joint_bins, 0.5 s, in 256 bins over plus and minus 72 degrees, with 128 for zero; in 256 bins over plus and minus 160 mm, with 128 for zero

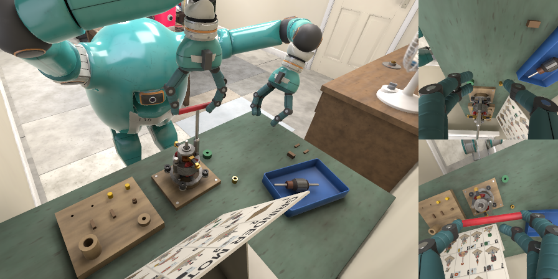R joints 152 49 -82 85 122 -103 -7, 476 -30 246, 0 -2 -100, 19 98 -2, 73, tips 0 -49 145, 12 57 146, -12 26 145. L joints 111 96 -59 114 -58 79 54, 467 222 132, 5 -42 -91, 99 12 0, 49, tips 0 34 146, 12 -33 147, -12 -33 147. Torso joints 316. Base. Camera 854 -263 526, -62 45 -65, 54 84 7

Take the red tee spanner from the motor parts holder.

136 130 116 129 136 135 192 118 128 128 129 128 129 128 128 128 128 128 128 128 128 128 128 128 101 128 128 128 128 128 128 128 128 128 128 128 128 128
